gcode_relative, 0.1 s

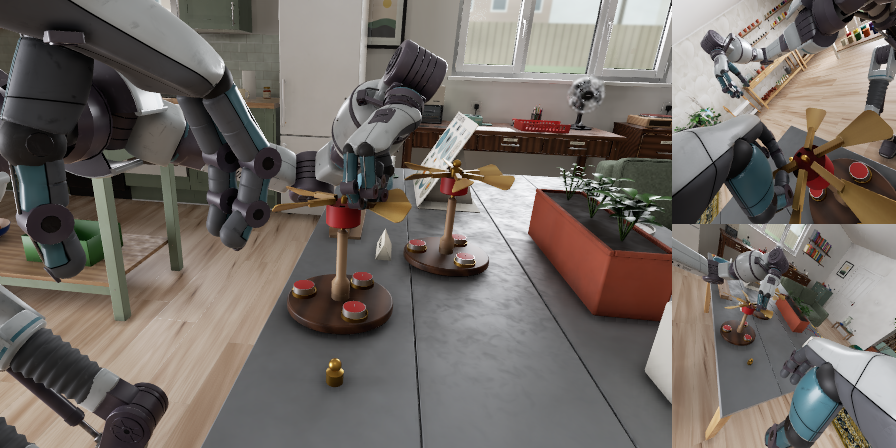R 498 -341 303, 0 0 -100, 71 71 0, 80, tips 21 8 153, 34 108 155, 9 108 155. L 620 72 196, 3 -15 -99, 41 90 -12, 0, tips 25 -45 132, 28 -70 135, 9 -56 78. Base. Camera 645 -587 406, -11 93 -34, 99 13 3

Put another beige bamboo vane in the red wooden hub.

T1 G91 G1 X0.0 Y0.0 Z0.0 A0.0 B0.0 C0.0 S80.3
T2 G91 G1 X0.5 Y1.0 Z0.0 A0.0 B0.0 C1.5 S0.0
T2 M100 (thumb) 0.1 3.5 1.6
T2 M100 (index) -1.3 -3.9 2.6
